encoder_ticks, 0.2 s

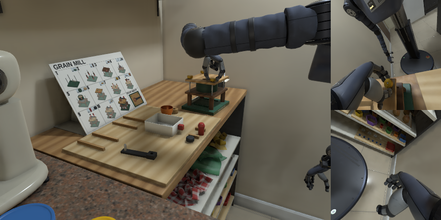R joints -24 12 -7 50 26 -10 -12, 96 -291 487, -37 0 -93, 93 0 -37, 60, tips 15 9 125, 21 84 126, 4 85 125, -12 85 122, -28 87 109. L joints 78 32 -77 79 115 -95 -89, 499 118 1069, 0 1 -100, 74 67 1, 25, tips 13 -27 124, 24 -68 125, 6 -66 125, -10 -43 56, -22 -42 51. Torso joints 799. Camera -155 956 1308, 71 -61 -35, -65 -76 -1
1775,2181,1967,2614,2342,1930,1907,60,15,9,125,21,84,126,4,85,125,-12,85,122,-28,87,109,2937,2413,1171,2950,3362,968,1038,25,13,-27,124,24,-68,125,6,-66,125,-10,-43,56,-22,-42,51,799

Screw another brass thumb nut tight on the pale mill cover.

1782,2184,1957,2601,2351,1938,1906,60,15,9,125,21,84,126,4,84,125,-12,85,122,-27,87,109,2911,2513,1185,3081,3318,1165,1320,24,13,-27,124,24,-67,125,6,-65,125,-10,-42,56,-21,-42,51,801
